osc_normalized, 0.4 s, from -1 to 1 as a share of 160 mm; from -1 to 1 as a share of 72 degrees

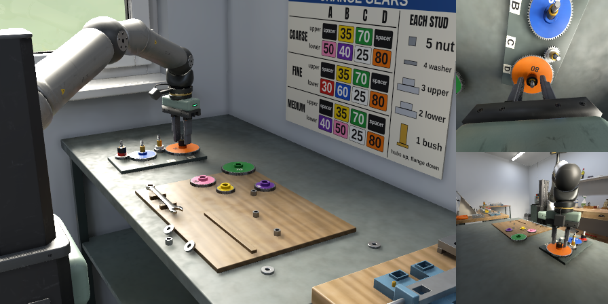R 502 -539 51, 0 0 -100, 95 33 0, 33. Base. Camera -875 54 506, 84 -45 -32, -48 -88 -1

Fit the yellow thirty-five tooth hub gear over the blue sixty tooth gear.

[-0.005, 0.001, 0.110, 0.000, 0.000, 0.000, 0.39, 0.000, 0.000, 0.000]
